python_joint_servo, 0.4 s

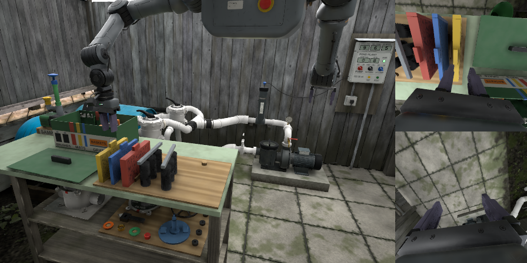R joints 27 2 3 72 -1 -99 -3, 582 -279 1080, 0 0 -100, 0 100 0, 94. L joints -21 82 -122 100 55 -12 81, -216 503 1038, 2 -2 -100, -4 100 -3, 34. Torso joints 709. Base. Camera -906 -222 1373, 85 40 -35, 43 -90 2
right.servo_j([0.470, 0.027, 0.057, 1.256, -0.013, -1.727, -0.051])
right.gripper.move(0.094)
left.servo_j([-0.366, 1.435, -2.124, 1.750, 0.968, -0.205, 1.411])
left.gripper.move(0.034)
torso.move(0.709)
base.move(0.000, 0.000, 0.000)

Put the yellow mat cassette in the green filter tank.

left.servo_j([-0.387, 1.363, -2.103, 1.742, 0.960, -0.297, 1.528])
